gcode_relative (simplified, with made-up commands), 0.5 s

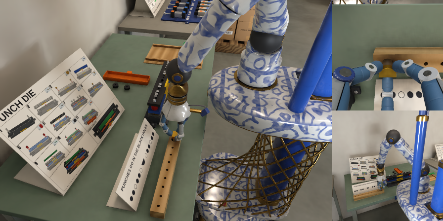R 322 253 888, 1 1 -100, 51 86 1, 18, tips 0 -17 147, 15 9 147, -15 9 147. Base. Camera 233 854 1530, 15 -73 -66, -98 -20 0

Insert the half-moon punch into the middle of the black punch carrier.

G91 G1 X12.3 Y-32.0 Z61.5 A0.0 B0.0 C0.0 S1.5
M100 (thumb) 0.0 3.3 -1.4
M100 (index) -6.4 -3.2 -3.9
M100 (middle) 6.6 -2.6 -3.2
